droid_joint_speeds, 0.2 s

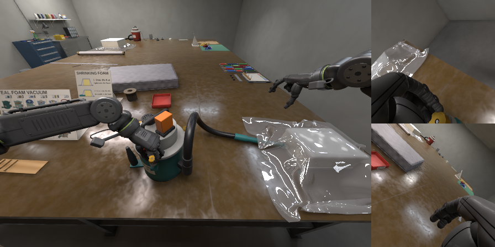R joints 117 76 -94 105 85 -60 21, 546 -344 353, 26 5 -97, 95 19 26, 72, tips 13 -3 104, 20 81 105, 5 81 105, -9 34 56, -18 33 50. L joints 103 58 -98 121 123 -61 -46, 381 115 212, 0 0 -100, 21 98 0, 15, tips 17 -25 104, 20 -53 105, 3 -52 104, -8 -34 50, -18 -33 45. Torso joints 753. Base. Head 0 40. Camera 137 0 573, 76 0 -65, 0 -100 0

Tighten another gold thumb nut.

[0.01, 0.01, 0.00, 0.02, 0.00, -0.01, 0.01, 0.11, 0.000, 0.000, 0.000, 0.000, 0.000, 0.000, 0.000, 0.000, 0.000, 0.000, 0.000, 0.000, 0.000, 0.000, 0.000, -0.08, -0.31, 0.07, -0.36, 0.37, -0.59, -1.04, 1.00, -0.011, 0.016, 0.012, 0.000, 0.000, 0.000, 0.002, -0.011, 0.009, 0.000, -0.002, -0.006, -0.001, -0.005, -0.005, 0.001, 0.000, 0.000, 0.00, 0.00, 0.00]
